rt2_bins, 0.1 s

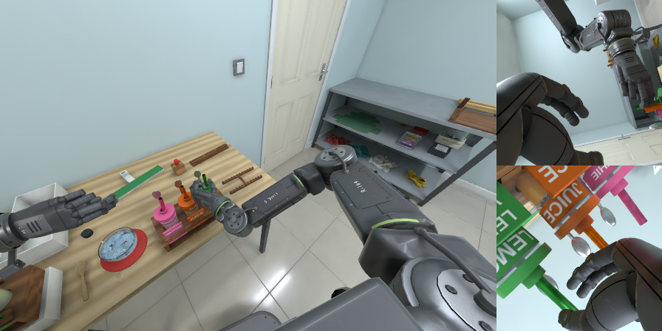R 535 -16 169, 98 -18 2, 18 98 -6, 20, tips 13 23 104, 20 55 105, 5 55 105, -8 34 55, -18 33 50. L 454 206 283, 76 -54 -37, 47 84 -26, 36, tips 12 -15 104, 20 -64 105, 6 -64 105, -8 -34 55, -18 -33 49. Base. Head -20 43. Camera 133 -27 599, 68 -25 -68, -35 -94 0

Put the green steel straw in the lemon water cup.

0 126 122 137 135 132 124 191 128 128 128 128 128 128 128 128 128 128 128 128 128 128 128 125 136 136 128 128 128 142 128 128 128 128 128 128 128 128 128 128 128 128 128 128 128 128 128 128 128 128
